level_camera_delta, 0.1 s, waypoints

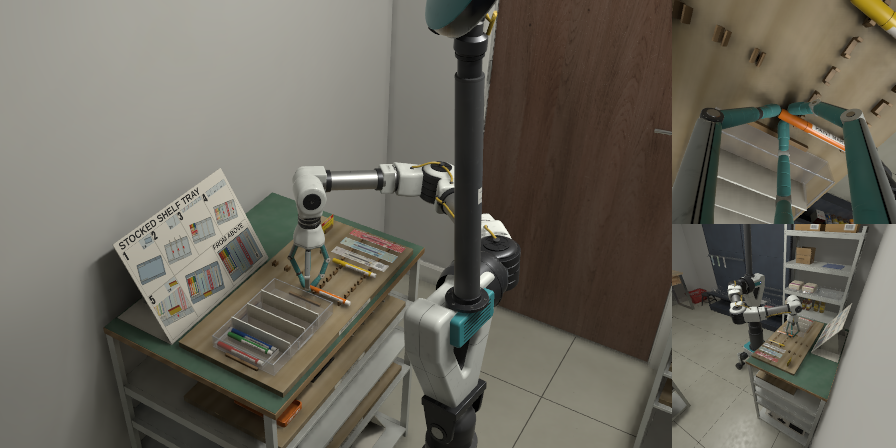R -80 1453 1721, -3 100 -4, 85 0 -53, 13, tips 0 -12 199, 11 6 199, -12 7 199. Base. Camera 1491, 0 59 81, 100 0 0

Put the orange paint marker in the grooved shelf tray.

R499484500500500500487t500506498i491496497m510495497 B500500500
